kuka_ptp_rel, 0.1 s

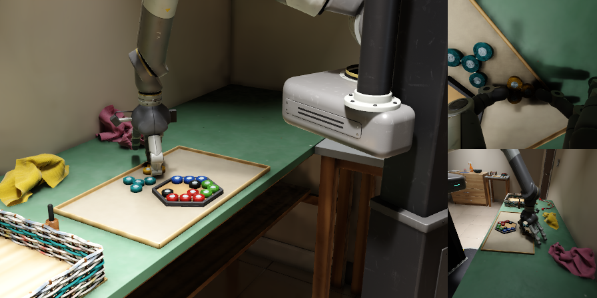R joints -50 64 -37 95 44 45 -7, 590 214 16, 3 -1 -100, 94 -35 3, 48, tips 0 -37 159, 30 124 157, 0 35 161, -30 125 157. Torso joints 831. Camera -651 875 589, 76 -54 -35, -58 -81 0

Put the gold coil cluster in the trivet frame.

GRIP(39.1)
SET_thumb({thumb_x 0.0, thumb_y 1.0, thumb_z 0.0})
SET_middle({middle_x 0.0, middle_y -1.0, middle_z 0.0})
